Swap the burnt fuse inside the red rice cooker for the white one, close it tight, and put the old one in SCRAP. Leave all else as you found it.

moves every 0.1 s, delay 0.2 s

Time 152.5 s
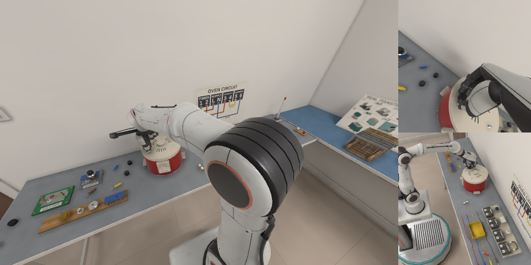C537 R431622380501600500450500587017t522547676i534584678m509586678r486561579l469559572e519532280

R503500500499479501500
R503500500499479501500
R502500501499477501500
R502500501499475501500
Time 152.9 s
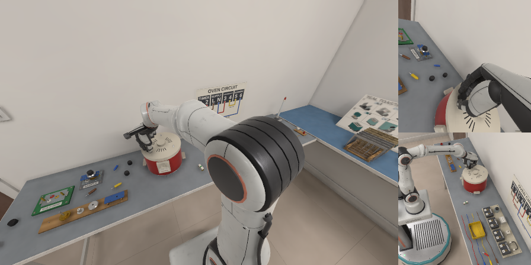C537 R431622380501600500423500563017t522547676i534584678m509586678r486561579l469559572e519532282

R502500501499473501500
R502500501499471501500
R502500501499468501500
R502500501499465501500
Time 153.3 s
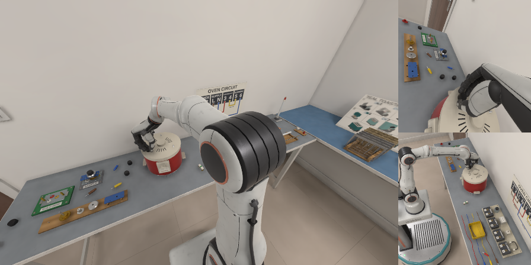C537 R432622380500600500406500534017t522547676i534584678m509586678r486561579l469559572e517533287

R501499501499463501500
R501499502499463500500
R501499502499462500500t499516495i498491497m500491496
R500499502499462500500
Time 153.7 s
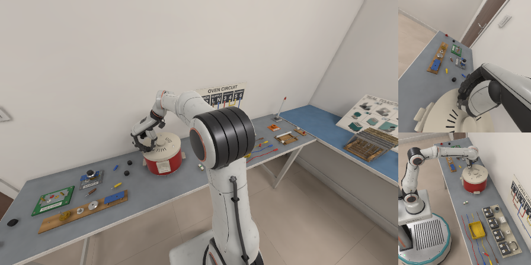C537 R432622380500600501402500482017t522547677i534584678m509586678r486561579l469559572e512537299

R500499502499465500500
R500499501499472500500
R500499501499481499500t499510497i499494498m500495498
R500499501499491499500t500502500i500499500m500499500
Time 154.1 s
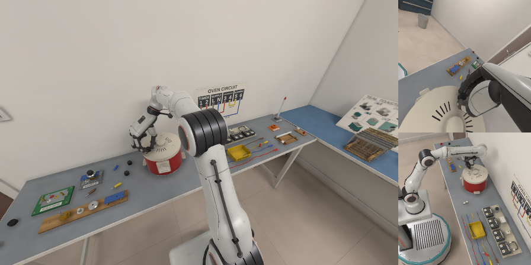C537 R432622380499600501425500434017t522547677i534584678m509586678r486561579l469559572e504546314

Rt500499500i500501500m500501500
R501499500500501500500t500499500i500502500m500501500
R501500500500504500500t500498500m500502500
R501499500500511500500t500498500i500502500m500502500
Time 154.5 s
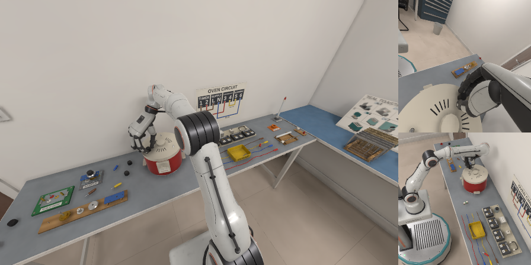C537 R432622380500600500433500426021t522545677i535585678m509587678r486561579l469559572e500549319

R501499500500518500500t499494500i499508500m500506500r500499502l500499502
R502499499500528500500t499495500i499509500r500495505l501496504
R502499499501534500500t499497500i499506500r500498508l501497507
R501498498501537500500i500501500r500499505l501499505
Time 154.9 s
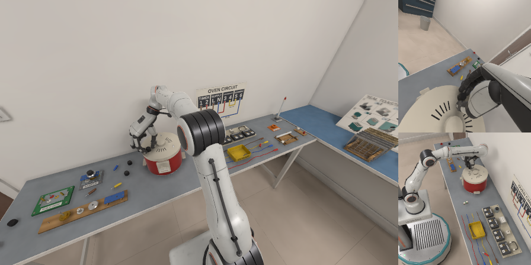C537 R432623380500600500419500441030t522541677i534591678m509592678r486560581l469558573e503547316

R501498498501537501500r500500503l501500503
R501498498502538501500t500501500i500499500r500500503l501500502
R502498498502536500500i500499500r500500503l500500502
R501498498502534500500r500500503l500500502
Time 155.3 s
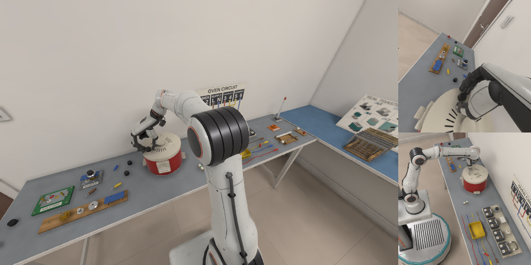C537 R432623380501600499400501500034t521539677i534594678m509594678r486557588l470556580e512536298

R501499499502533500500r500500503l500500503
R501499498502529500500r500500503
R501499499502526500500r500500503l501500503
R500499499502524500500
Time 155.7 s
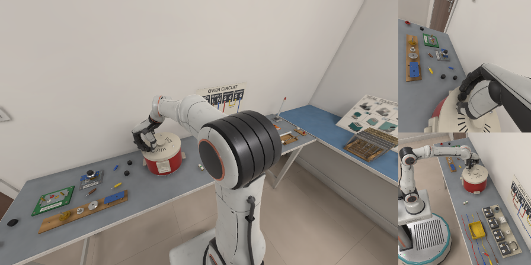C537 R432622380500600498409501542033t521540677i534593678m509594678r486557592l469555583e516533288

R500499499502523500500
R501498499501521499500
R501498499501521499500
R500499499501521499500
